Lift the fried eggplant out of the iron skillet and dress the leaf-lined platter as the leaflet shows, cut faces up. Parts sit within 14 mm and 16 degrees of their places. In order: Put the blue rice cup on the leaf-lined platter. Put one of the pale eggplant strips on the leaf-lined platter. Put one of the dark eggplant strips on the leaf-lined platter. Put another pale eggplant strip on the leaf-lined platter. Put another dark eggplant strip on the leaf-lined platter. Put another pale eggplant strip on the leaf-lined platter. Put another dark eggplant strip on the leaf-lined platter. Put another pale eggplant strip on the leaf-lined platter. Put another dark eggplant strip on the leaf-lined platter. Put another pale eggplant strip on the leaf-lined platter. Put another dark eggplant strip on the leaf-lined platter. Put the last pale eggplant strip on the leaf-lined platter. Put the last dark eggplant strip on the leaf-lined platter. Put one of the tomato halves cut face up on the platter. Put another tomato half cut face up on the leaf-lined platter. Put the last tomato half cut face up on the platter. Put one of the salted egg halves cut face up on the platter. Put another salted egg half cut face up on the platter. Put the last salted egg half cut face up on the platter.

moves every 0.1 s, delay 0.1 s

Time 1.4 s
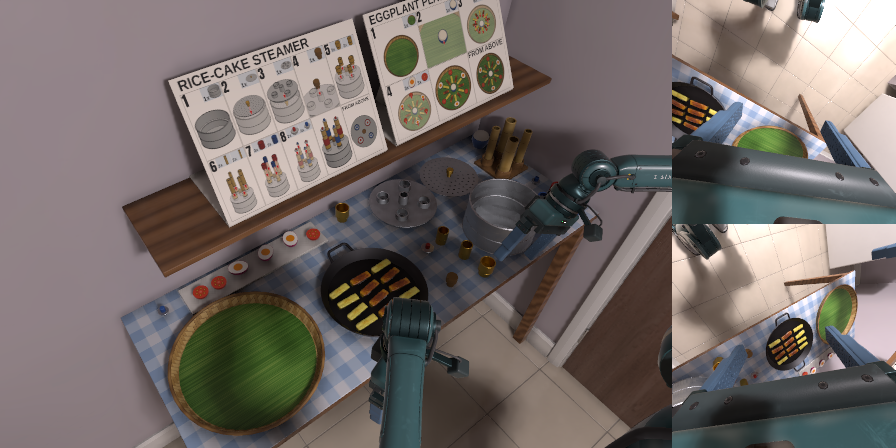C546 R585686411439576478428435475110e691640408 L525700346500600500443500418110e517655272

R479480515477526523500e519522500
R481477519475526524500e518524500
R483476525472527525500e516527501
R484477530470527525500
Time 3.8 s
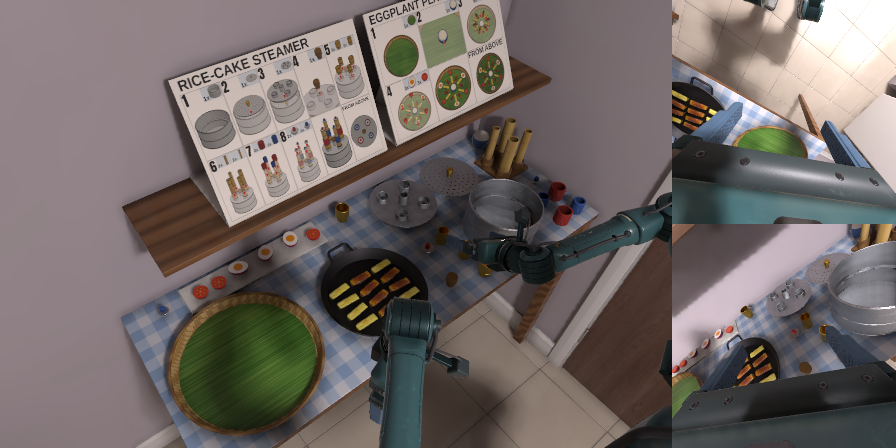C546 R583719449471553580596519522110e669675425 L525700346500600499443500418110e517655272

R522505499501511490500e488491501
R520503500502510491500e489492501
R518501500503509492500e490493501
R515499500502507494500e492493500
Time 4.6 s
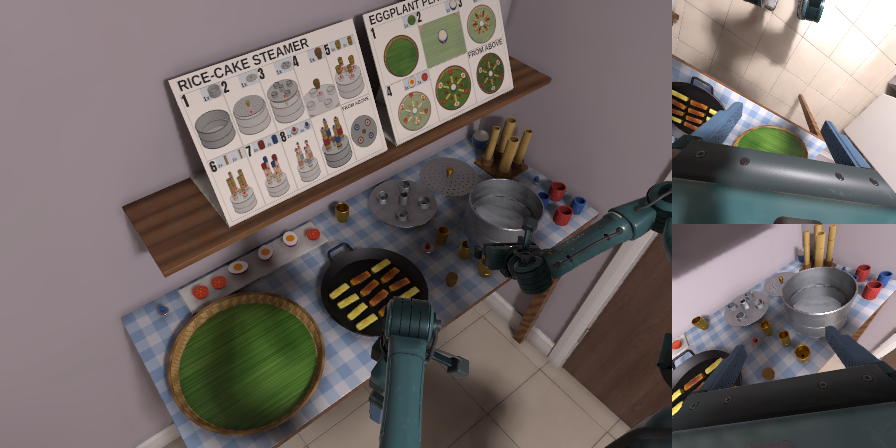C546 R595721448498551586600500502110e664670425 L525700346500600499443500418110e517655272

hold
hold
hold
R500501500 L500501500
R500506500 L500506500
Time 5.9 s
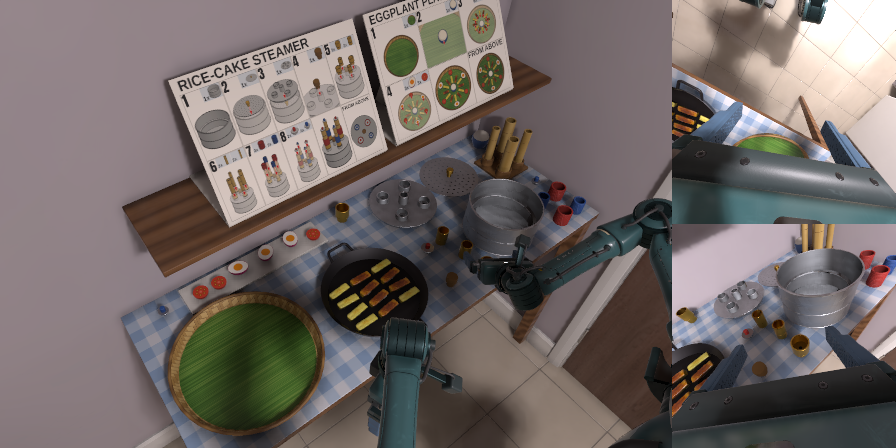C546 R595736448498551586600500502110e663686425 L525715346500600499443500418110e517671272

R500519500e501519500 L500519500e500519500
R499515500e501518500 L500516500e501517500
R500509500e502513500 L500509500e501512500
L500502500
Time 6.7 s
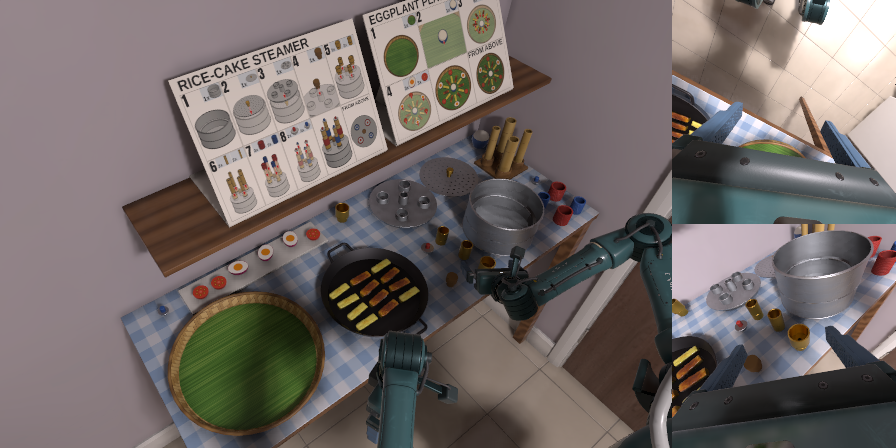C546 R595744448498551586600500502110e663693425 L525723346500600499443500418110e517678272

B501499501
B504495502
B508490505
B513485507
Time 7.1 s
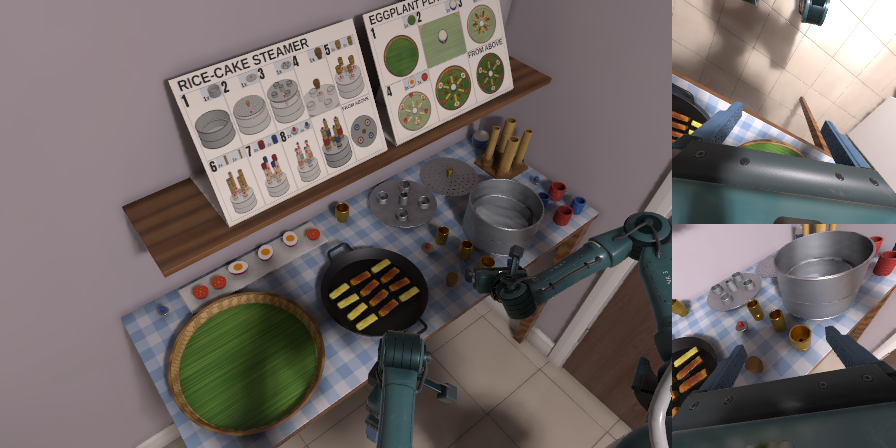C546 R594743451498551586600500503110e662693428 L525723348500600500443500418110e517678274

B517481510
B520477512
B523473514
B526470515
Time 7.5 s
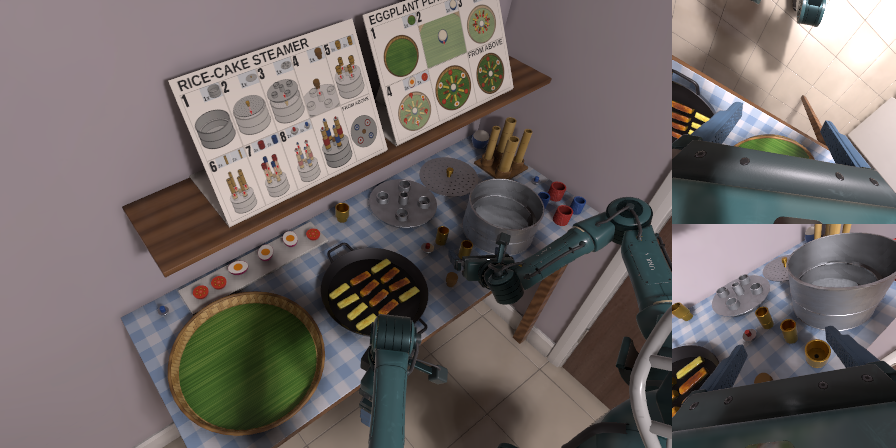C546 R587744462495551586600500506110e656693442 L522723357500600500446500416110e517678282

B529467517
B531466518
B532465518
B532463519
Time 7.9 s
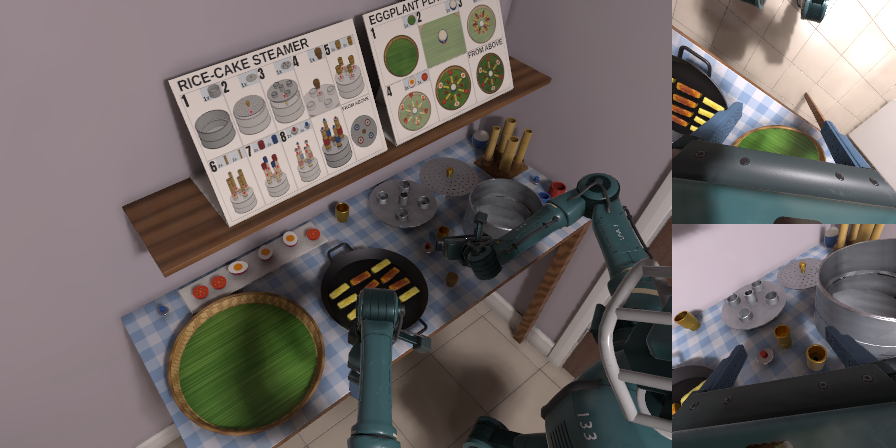C546 R574744481490551585599500512110e645693462 L515723372500600500451500413110e515678296

B532463519
B532464519
B531465518
B529467517
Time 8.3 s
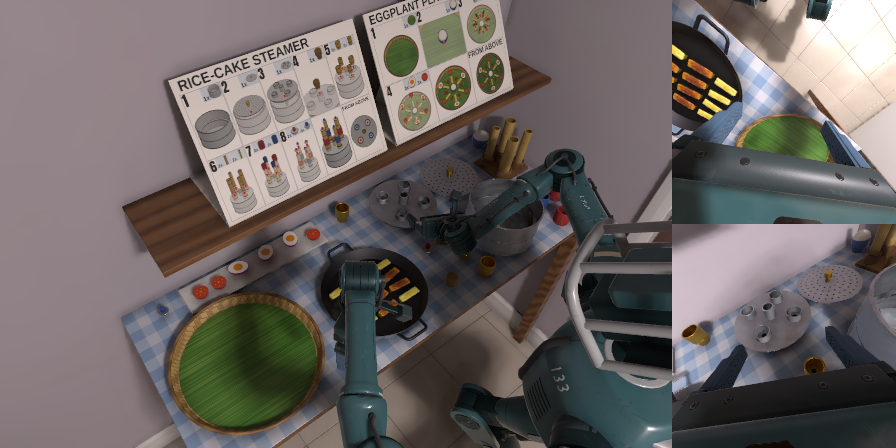C546 R562744496485551585599500517110e633693484 L509723384500600499456500410110e512678310

B527469516
B525472515
B522475513
B518479511
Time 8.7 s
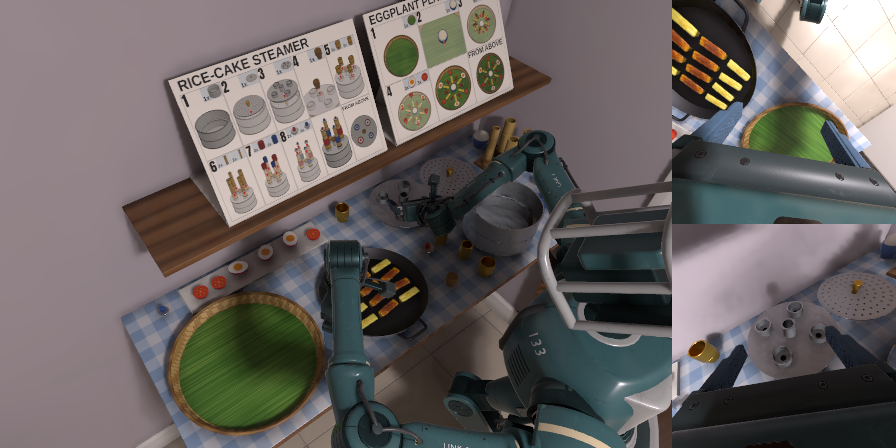C546 R550744510481551584598500522110e623693500 L502723396500600499460500408110e509678321

B514483508
B510488506
B507493504
hold
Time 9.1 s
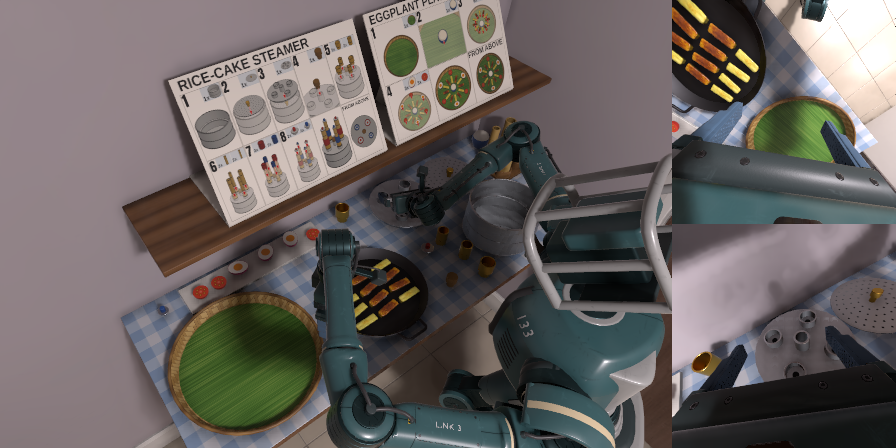C546 R546744515480551583597500523110e618693507 L500723400500600499461499408110e508678326

hold
hold
hold
hold
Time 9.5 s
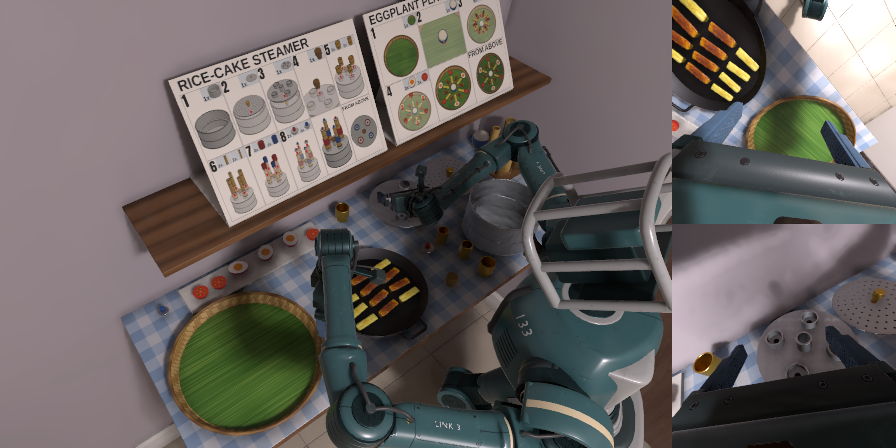C546 R546744515480551583597500524110e618693507 L500723400500600499461500408110e508678326

R508501508500504500466 L500501497500496500500
R516501517500509500500 L501502494500492500500
R525502526500514500500 L502503489501489500500
R531502531500517500500 L502504484501487500500
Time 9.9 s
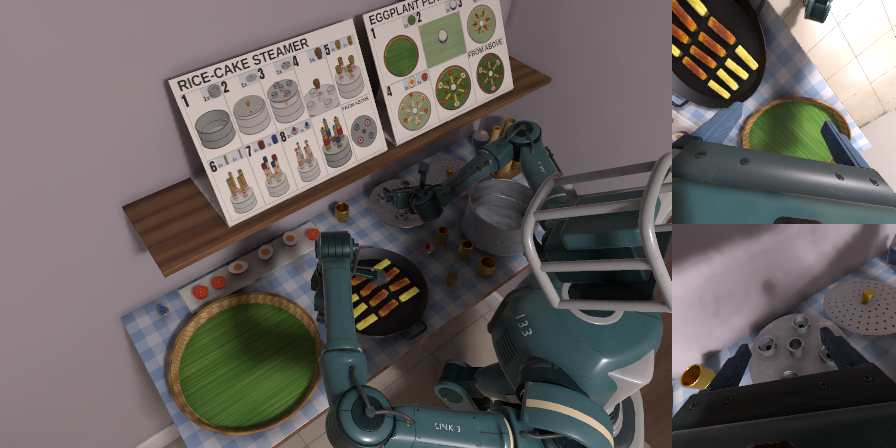C546 R554744523493551585600500508083e621694507 L500724396500600500473500404110e508678323

R533502534500518500500 L502506478500485500500
R534502534500519500500 L503508474500484499500
R533502534500519500500 L503509471500483499500
R532502534500519500500 L503509468500482500500
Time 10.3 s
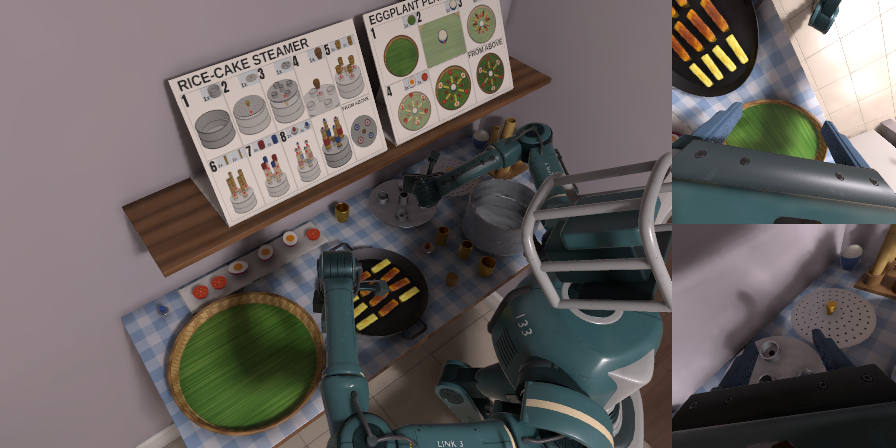C546 R567745536514552585599500484076e629696508 L501727387500600500494501400110e508680312

R532503535501519500500 L504509466499482500500
R531503534501518500500e505500499 L504510466499482499500
R530503534500519500500e503498500 L503510465500481499500
R529502535500519500500e500499500 L503510465500481500500
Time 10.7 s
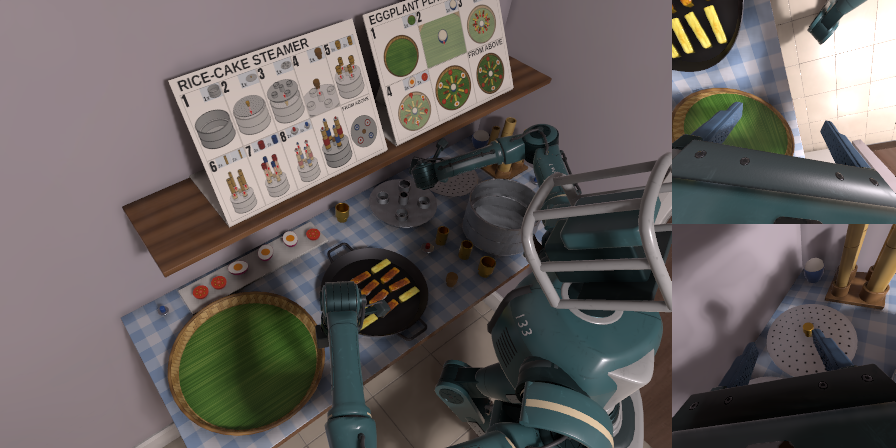C546 R580747551537552577590500457076e632696507 L503731372500600500522500403110e512682297

R529502534500518500500e497500500 L504510466500481500500
R529503533500517500500 L504509468500482500500
R528503532501515500500 L503508471499483500500
R528504531501512500500 L503508473499484499500
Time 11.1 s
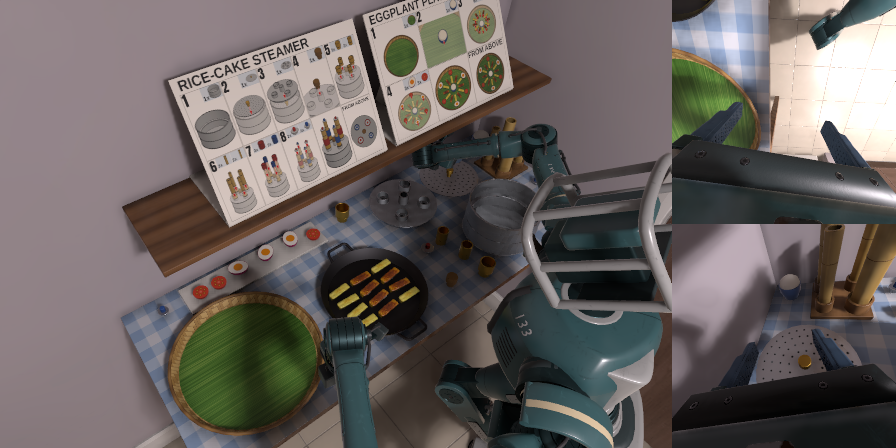C546 R593748565556552565576500435076e630697507 L504735358500600500548501412110e518686284

R527504529500510500500 L503507477500486499500e513504480
R527504528500508500500 L502506481500487500500e512501483
R523504524500506500500 L501504487500488500500
R519504519500505500500 L501502492499490500500
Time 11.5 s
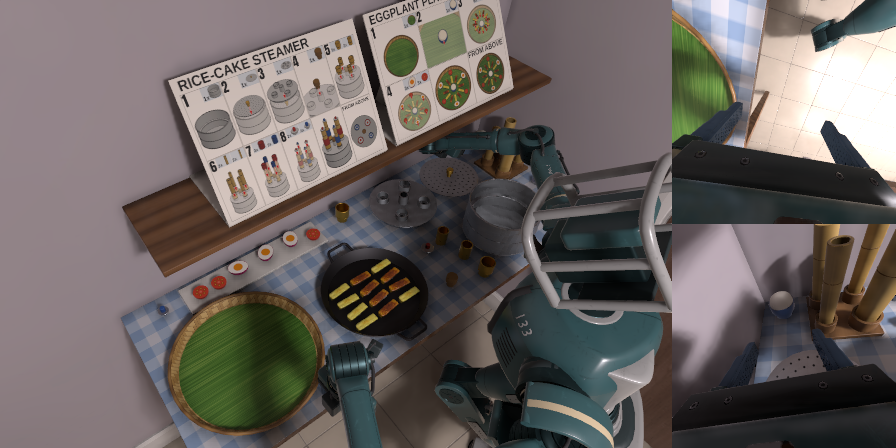C546 R605750577564552557567500425076e629698508 L505738349500600501565500424110e523687276

R510502510 L500501496499494500500
L500500498500498500500
hold
hold
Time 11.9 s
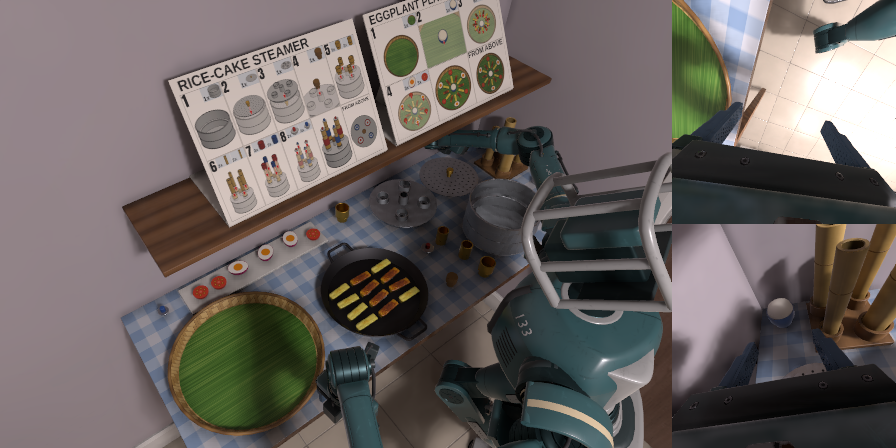C546 R607750580565552556565500424076e629698508 L505738348500600500569500427110e523687275

R505503506500500500496
R510506511500501500500
R514508514
R516509515
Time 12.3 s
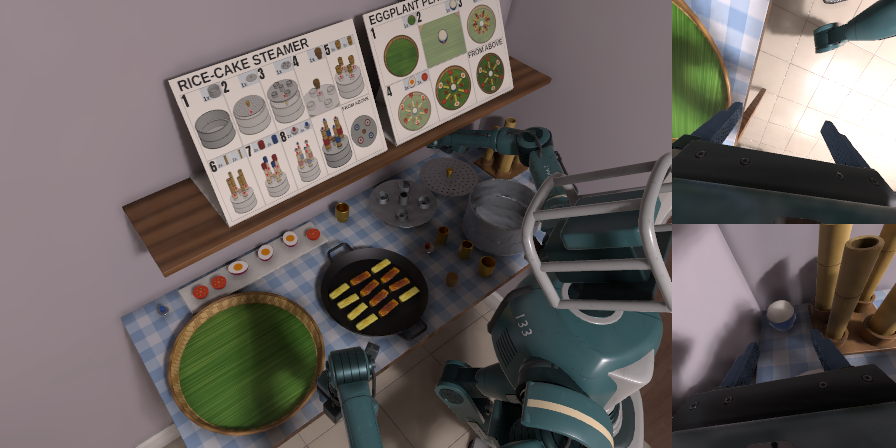C546 R611753584566552555564500423072e629699508 L505738348500600500569500427110e523687275

R518510516500501500500
R518510516
R517509516
R517508515
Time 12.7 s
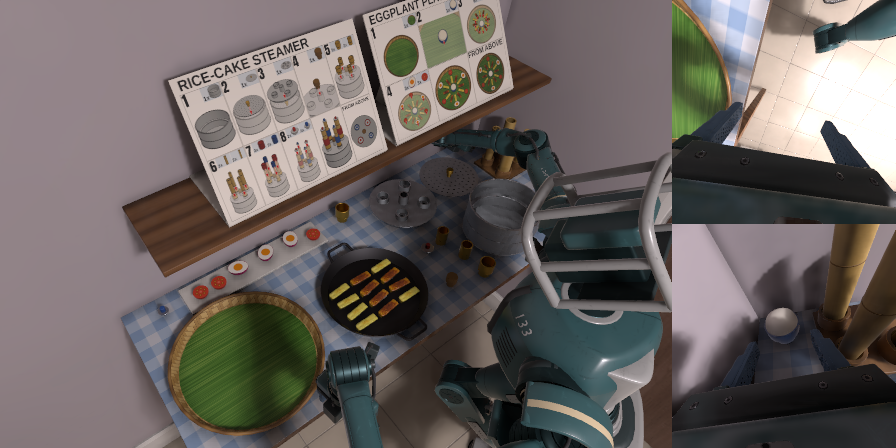C546 R619757591566552554563500423072e628701508 L505738348500600500569500427110e523687275

R515508513
R513506511
R512505510
R511504509
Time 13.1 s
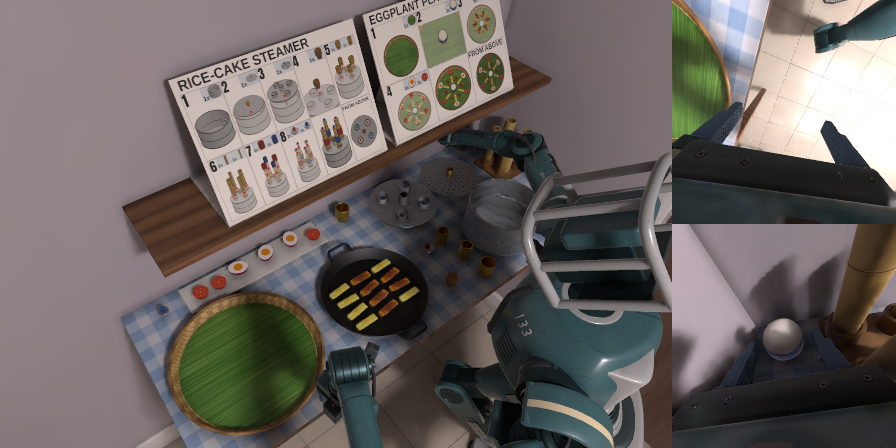C546 R625760596566552554563500423072e627703507 L505738348500600500569500427110e523687275

R510503508
R509502507
R505502504
hold
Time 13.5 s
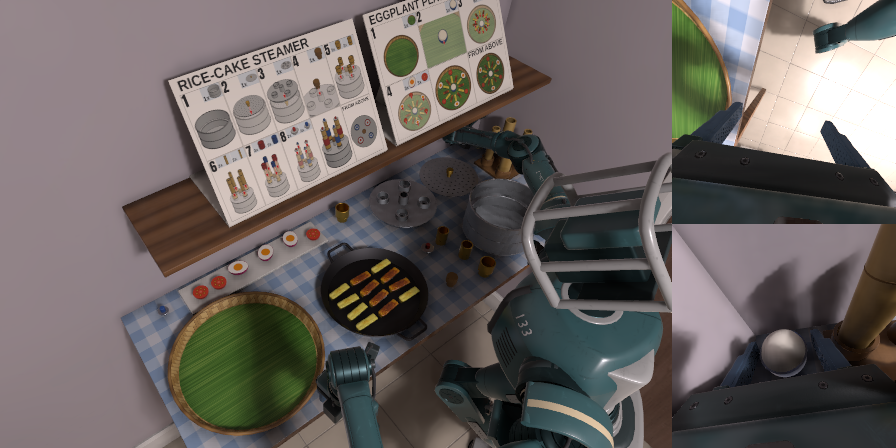C546 R629761599566552554563500423072e626705507 L505738348500600500569500427110e523687275

R500500500
R500500500500500500496
hold
R500500500500500500496
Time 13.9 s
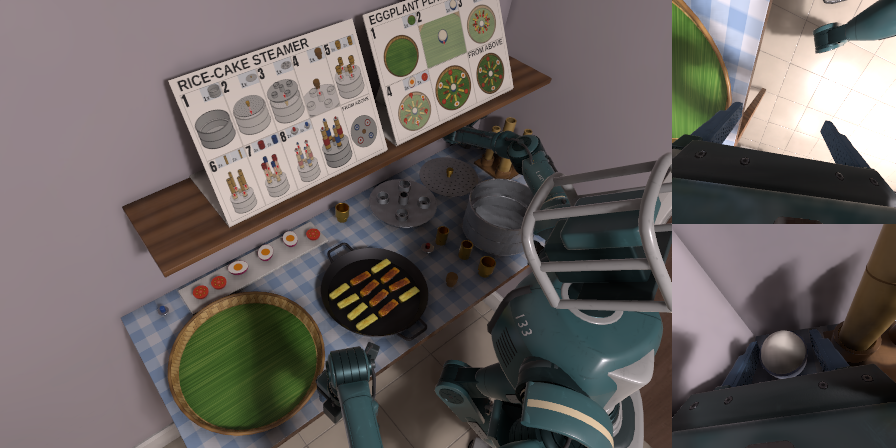C546 R629761599566552554563500423066e626705507 L505738348500600500569500427110e523687275

R500500500500500500496
R500500500500500500496
R500500500500500500496
R500500500500500500496
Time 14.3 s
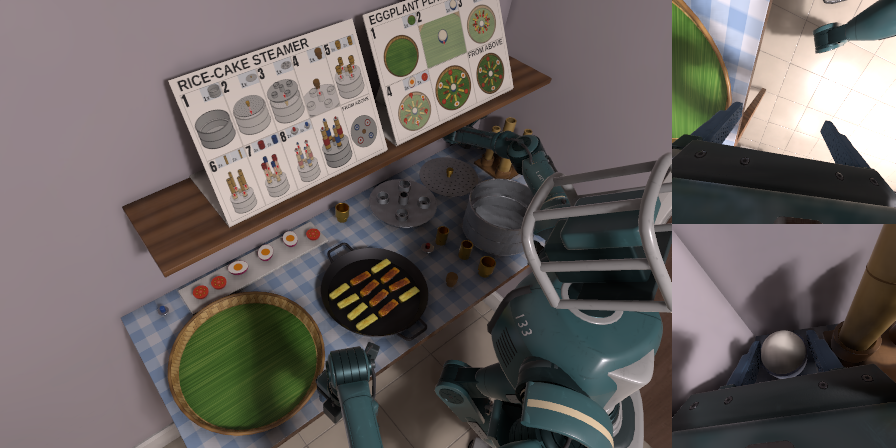C546 R629761599566552554564500423058e626705507 L505738348500600500569500427110e523687275

R500500500500500500496
R500500500500500500496
hold
R500500500500500500496
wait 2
R497493498
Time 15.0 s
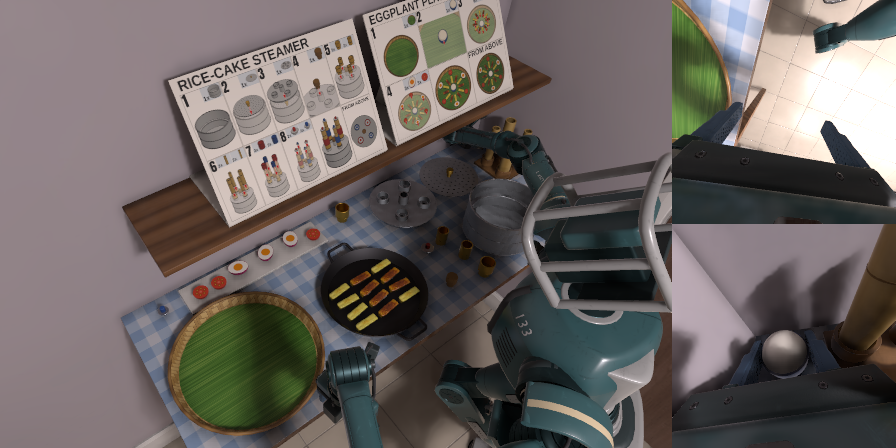C546 R629761599566552554563500423057e626705507 L505738348500600500569500427110e523687275

R494487495
R489485490 L500500500
R483487486e506488500
R478489482500499499500
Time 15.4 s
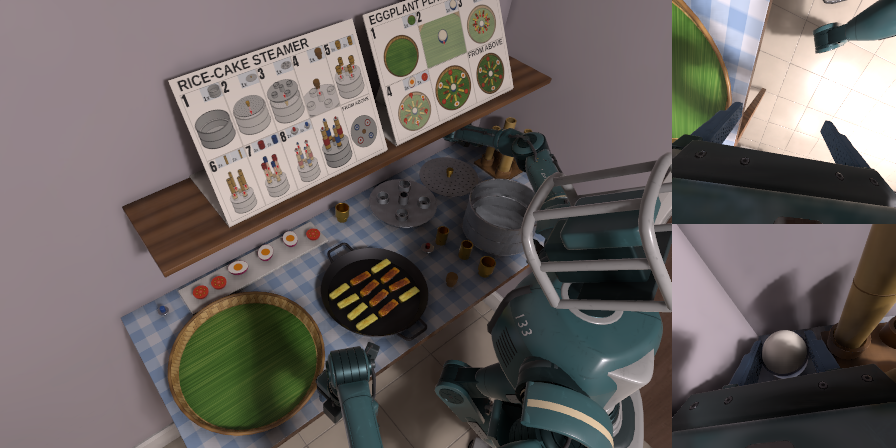C546 R625756596566552555564500423057e629701508 L505738348500600500569500427110e523687275

R476490480
R475491479
R475492479500499500500
R473492476500497500500
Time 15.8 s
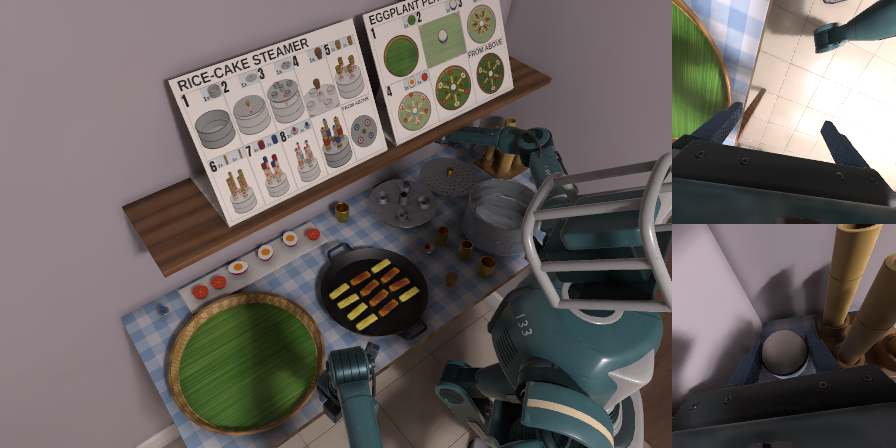C546 R613752586565551556565500424057e630699508 L505738348500600500569500427110e523687275

R471492472500495500500
R467491468500493500500
R464492464500491500500
R463493461500489500500
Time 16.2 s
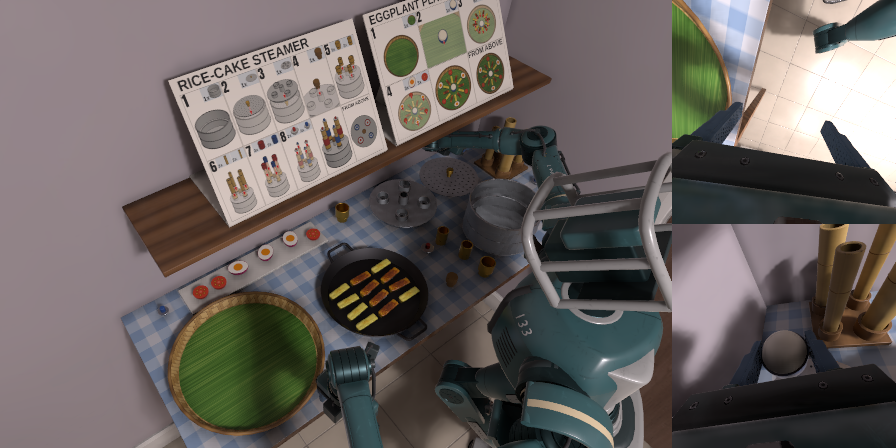C546 R601748574560551561571500430057e631697507 L505738348500600500569500427110e523687275

R464494461500487500500e498495499
R466495463499485500500
R465496462499483500500
R467498463500482500500
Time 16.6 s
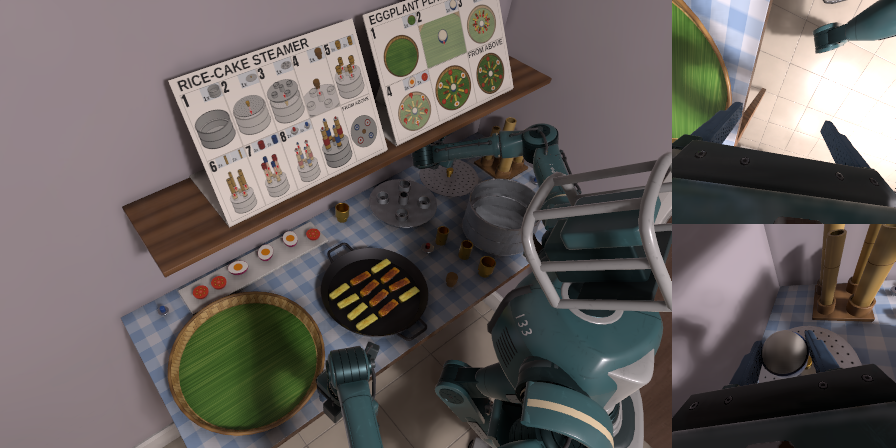C546 R584745556543551574586500449057e631696507 L505738348500600500569500427110e523687275

R466499462500481500500
R466498462499481500500
R466498462499482500500
R465499462500482500500e484494500
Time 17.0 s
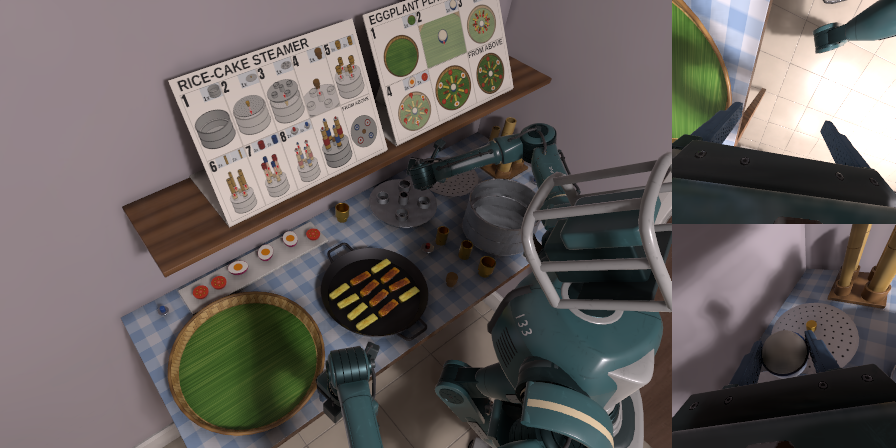C546 R569744539521551583597500475057e628696508 L505738348500600500569500427110e523687275

R463500461500481500500
R461499460500481500500
R460500459499482500500
R459500459499482500500
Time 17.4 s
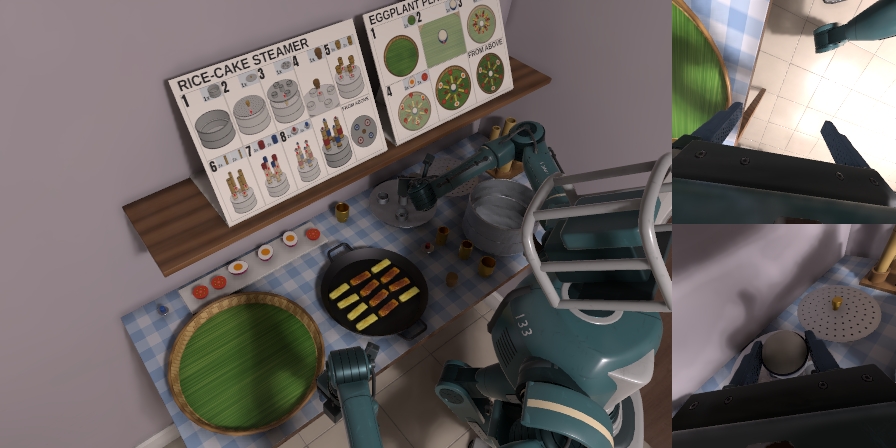C546 R552744522498551586600500503057e618694507 L505738348500600500569500427110e523687275

R458500459500482500500e467496494
R459501460500482500500e465495491
R459501460500482500500
R459500459500482500500
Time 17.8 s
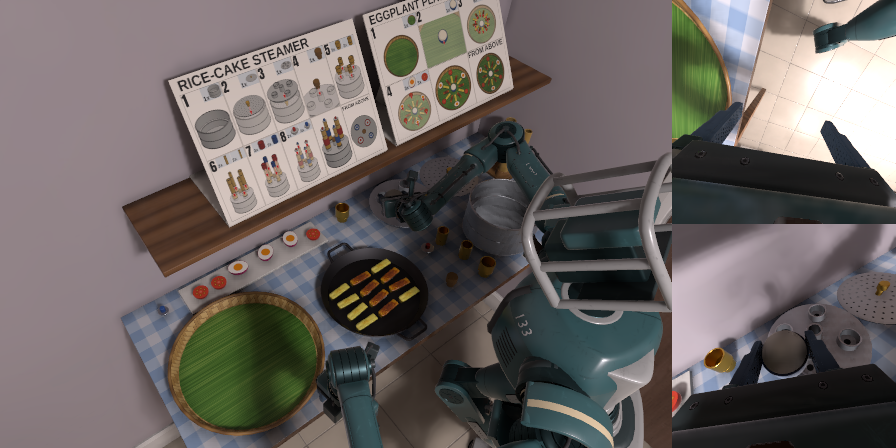C546 R536745507478551583596500526057e603692504 L505738348500600500569500427110e523687275

R459500458500482500500
R459501457500482500500
R459501457499482500500e470497485
R460501457499482500500e472496484
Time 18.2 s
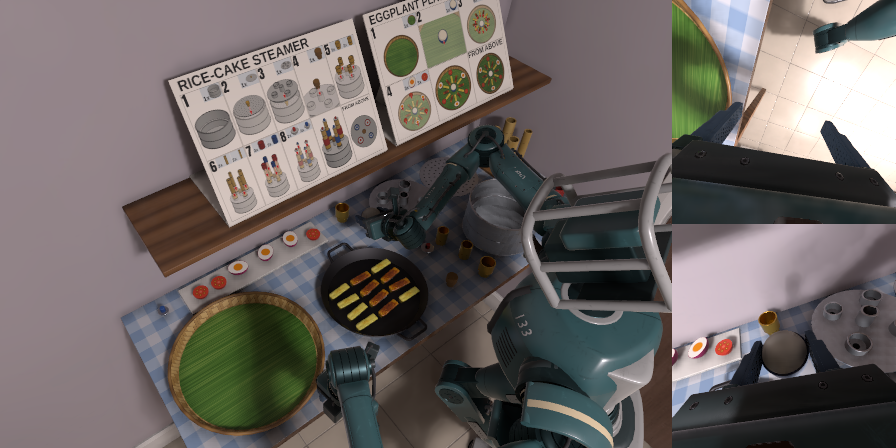C546 R518745488457551574586499551057e589692498 L505738348500600500569500427110e523687275

R461500456500483500500
R461500456500484500500
R462500456500484501500
R463501455500483501500
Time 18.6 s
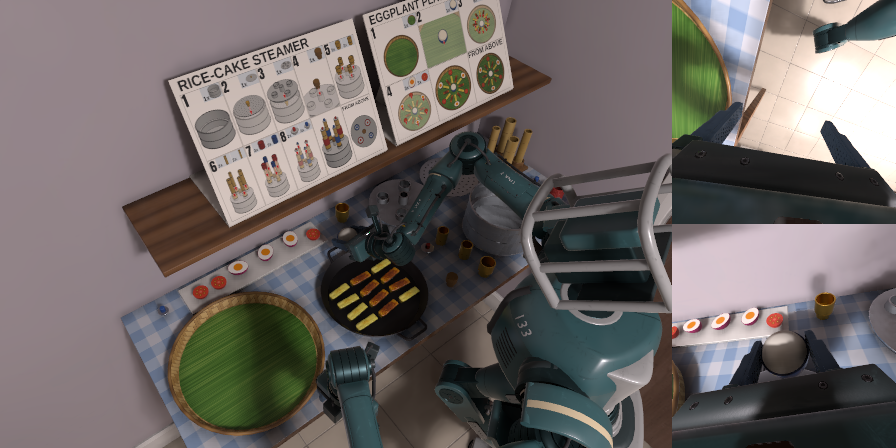C546 R501745469440552561571500570057e577692490 L505738348500600500569500427110e523688275

R463501455500484500500
R463501455499484500500e477499477
R463502455499484500500
R464502455500483500500
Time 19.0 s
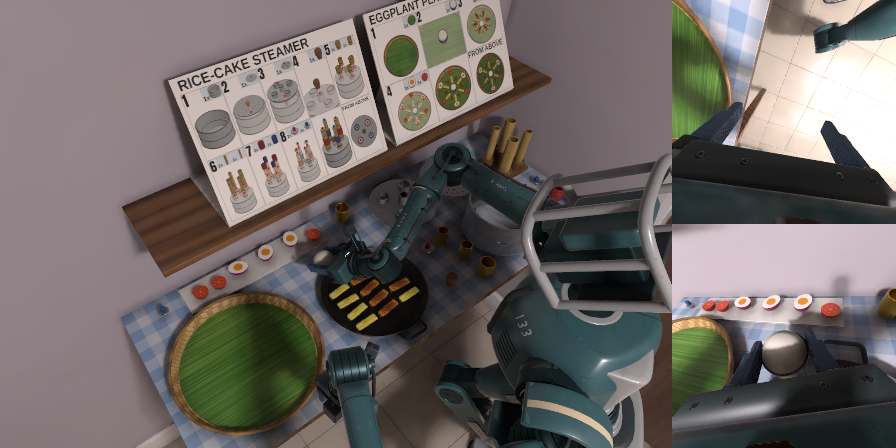C546 R485746450427552545552500585057e567692480 L505738348500600500569500427110e523687275

R465504456500484500500
R465504455500485500500
R465504456500486500500
R467505458500486501500
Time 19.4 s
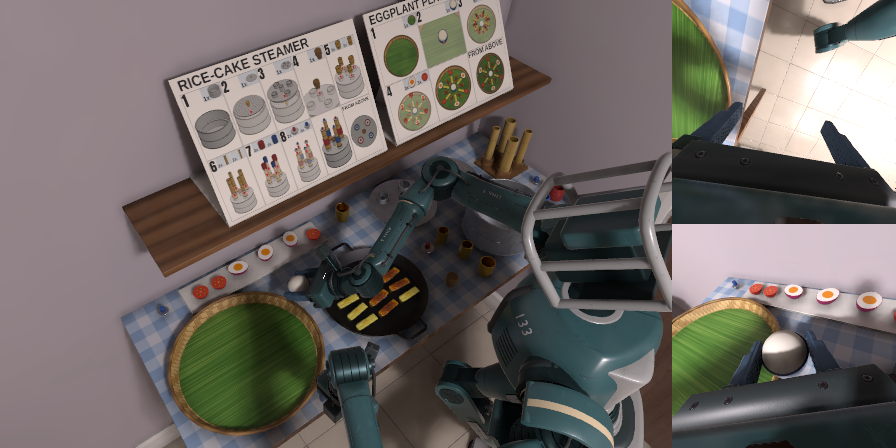C546 R469747430419552527531499595057e558695468 L505738348500600500569500427110e523687275

R467506458500486501500
R468507458500487500500e486507467
R468507457499487500500e487507464
R469506460500487500500
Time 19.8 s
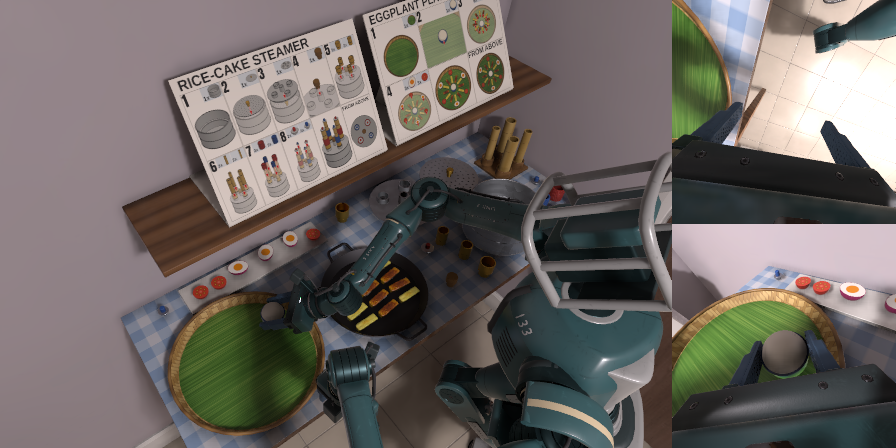C546 R455750411415552510512500599057e552699453 L505738348500600500569500427110e523687275

R471506463500488500500
R477505470500491501500
R483504479500493501500
R491502489
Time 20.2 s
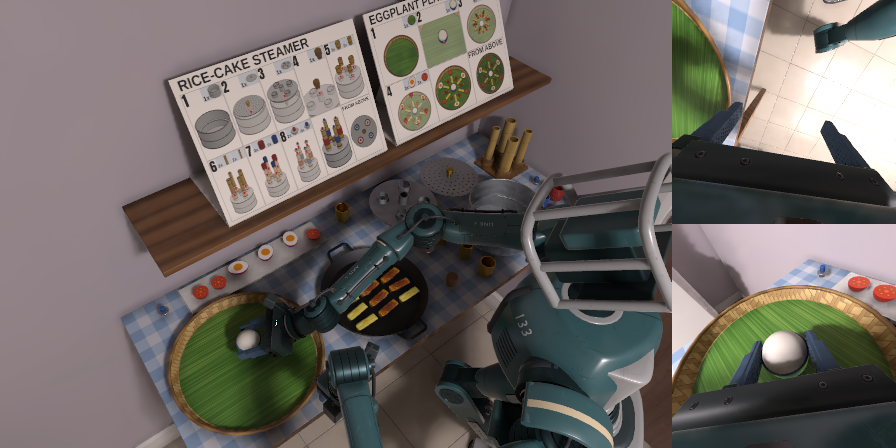C546 R444753396414551497496500600057e549704439 L505738348500600500569500427110e523687275

R497500498
hold
hold
hold
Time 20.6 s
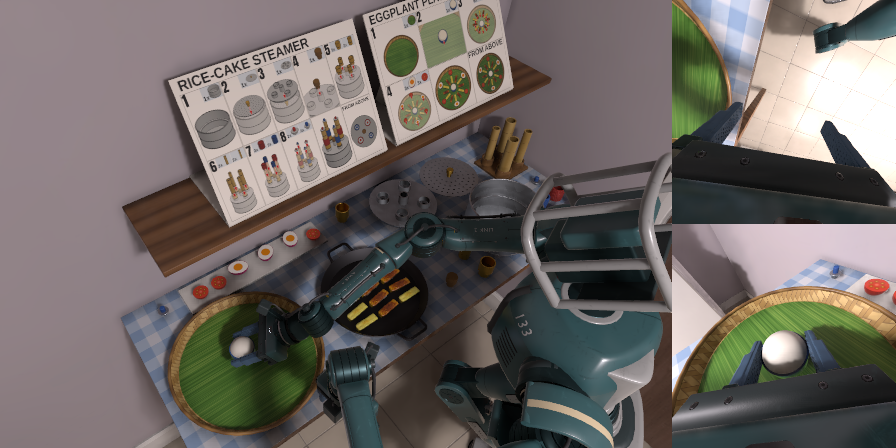C546 R442753395414551495494500600057e549704438 L505738348500600500569500427110e523687275

R503504498
R506509497
R505512497
R502512499
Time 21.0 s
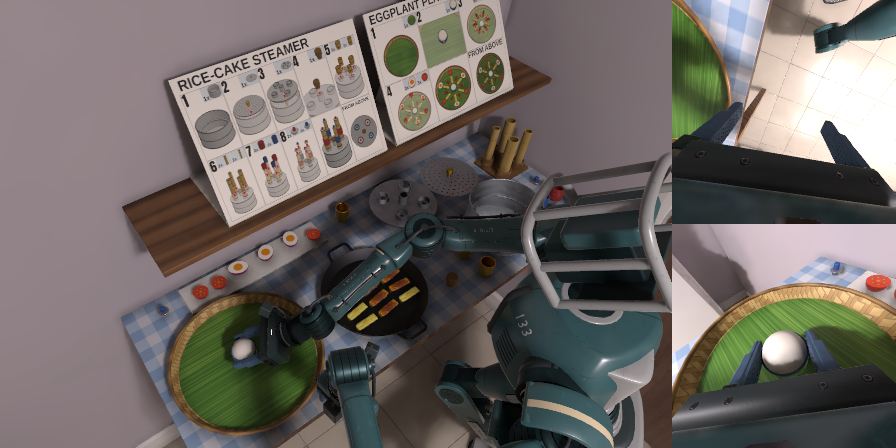C546 R444757394414551495494500600057e549706438 L505738348500600500569500427110e523687275

R500508500
R500504500500500500519
hold
hold
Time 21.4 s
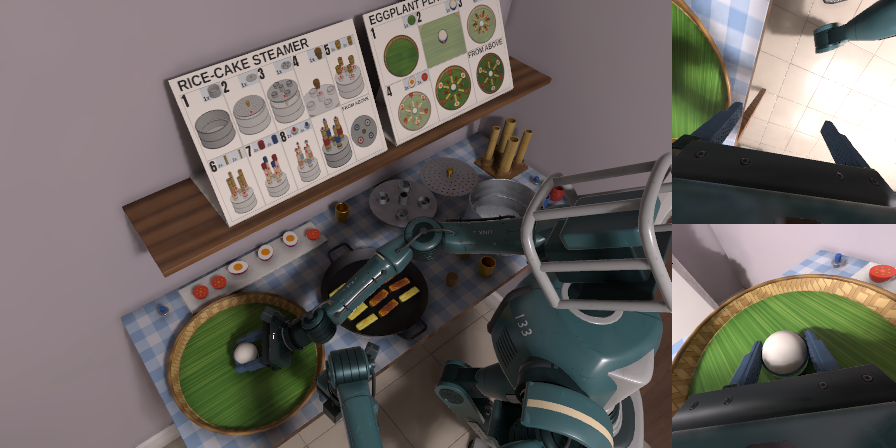C546 R444759394414551495494500600065e549708437 L505738348500600500569500427110e523687275

hold
hold
hold
R503490501500500499500 L500500501500498500460
R506480501 L500500501500496500460
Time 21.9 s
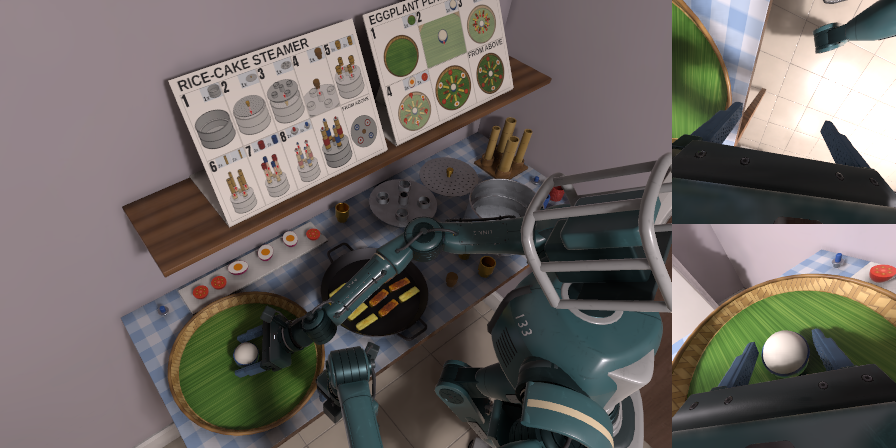C546 R444759394414552495494500600076e549706438 L505738348500600500569500428109e523687275

R510471502500500498500 L501500502500495500460
R514469503500500497500 L501501503500494500464
R523472509500502494500 L501501504500493500500
R532479515500504492500 L501501505500493500500
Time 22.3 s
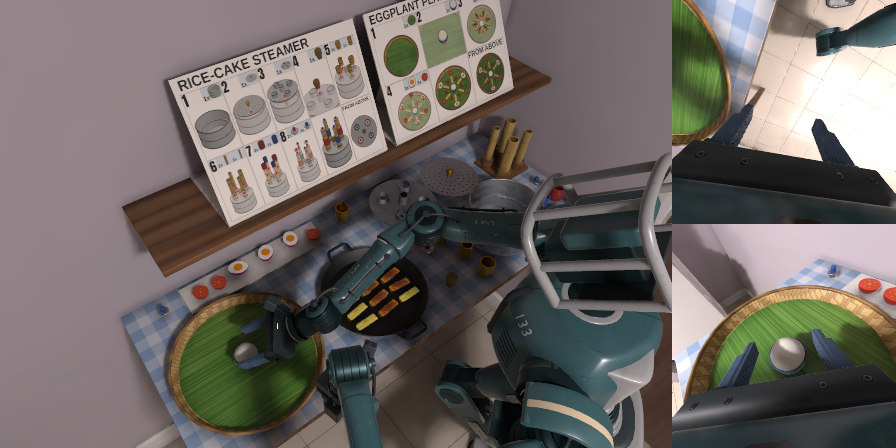C546 R451745396417556496495500600076e550696447 L505738350500600500576500435069e522687276

R541485521500506489500e510469529 L501501505500492500500
R547489525500508487500e513471530 L501501506500492500500
R550491527500508486500 L501501506500491500500
R551492527499508486500 L501502507500491500500
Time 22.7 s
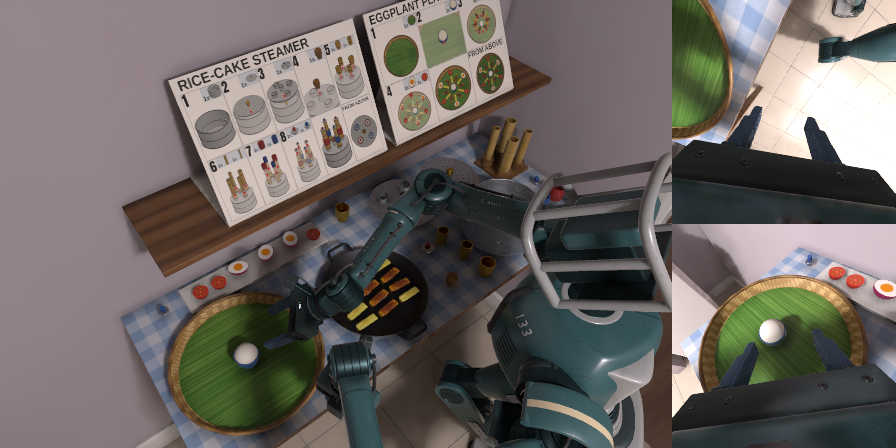C546 R468740404426567502503500600076e556684460 L506738352500600500582500443060e521687278

R551492527499508486500 L501502507500491500500
R551491526499508486500 L501502507500491500500
R552491525498508485500 L501502507500491500500
R553491524498508484500 L501501507500491500500
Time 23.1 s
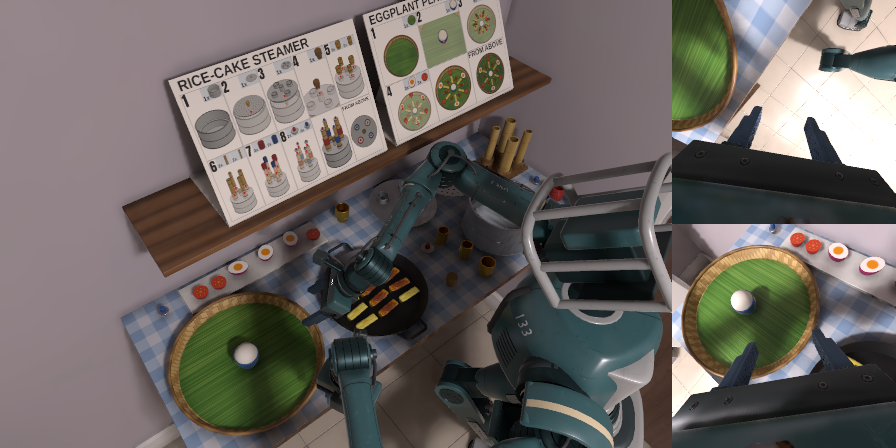C546 R490735415441580508515500599076e565677473 L506739355500600500589500455060e519686281

R553491523497508484500e524485523 L501501507500491500500
R553490522497507484500 L501501507500491500500
R554490522497507484500 L501502506500491500500
R554490521496507484500 L501502506500491500500
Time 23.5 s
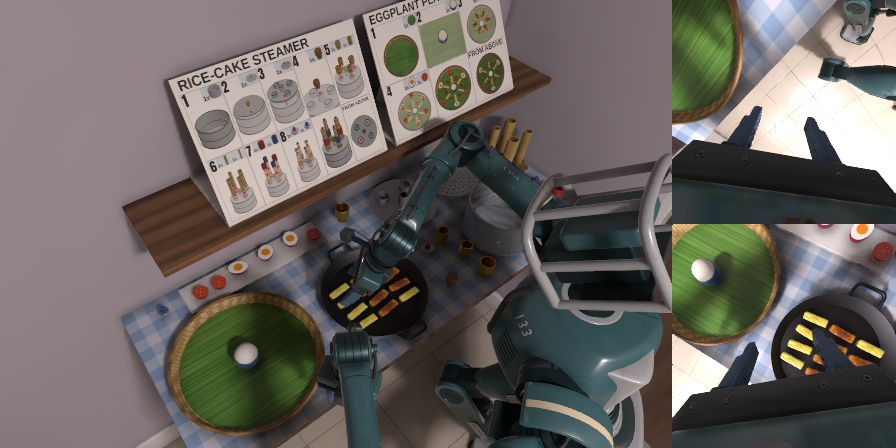C546 R516731426464593510526500597076e576672483 L507740358500600500595500469060e518686284

R555490521495507484500 L501501505500492500500
R554489521495507484500 L501500505500493500500
R554488520495507484500e533498521 L501501505500493500500
R551489518495507485500e533499519 L501501504500493500500
